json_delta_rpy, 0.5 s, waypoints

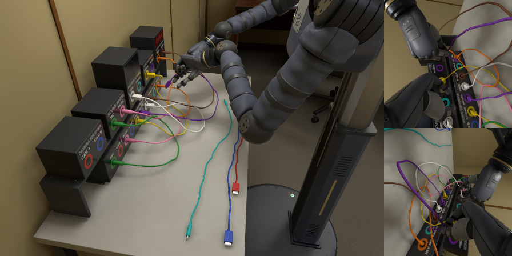R 495 -208 153, 75 -5 -66, 7 100 0, 0, tips 15 38 126, 17 53 126, 6 45 63, -10 43 56, -22 42 51. L 491 -66 171, 63 42 -65, -56 83 -1, 15, tips 15 -26 124, 15 -68 125, 6 -43 74, -10 -41 66, -22 -39 60. Base. Camera 266 829 673, 15 -78 -61, -98 -18 0

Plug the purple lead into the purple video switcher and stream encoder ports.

{"right": {"position": {"x": -49.7, "y": -3.6, "z": 13.8}, "rotation": {"roll": 0.1, "pitch": -0.1, "yaw": -9.2}, "thumb": {"thumb_x": 0.9, "thumb_y": 20.0, "thumb_z": -6.9}, "index": {"index_x": 3.0, "index_y": -18.5, "index_z": -6.8}, "middle": {"middle_x": 0.0, "middle_y": 0.0, "middle_z": -0.1}, "ring": {"ring_x": -0.9, "ring_y": -0.3, "ring_z": 0.0}, "little": {"little_x": 0.4, "little_y": 0.0, "little_z": 0.1}}, "left": {"position": {"x": -0.3, "y": 0.1, "z": 0.2}, "thumb": {"thumb_x": 0.2, "thumb_y": 0.5, "thumb_z": 0.0}, "index": {"index_x": -0.2, "index_y": 0.3, "index_z": 0.0}, "middle": {"middle_x": -0.1, "middle_y": -0.3, "middle_z": -0.3}, "ring": {"ring_x": -0.1, "ring_y": -0.1, "ring_z": -0.3}, "little": {"little_x": 0.3, "little_y": 0.0, "little_z": 0.1}}, "base": {"forward": 0.2, "left": 0.0, "turn_left": 0.0}}
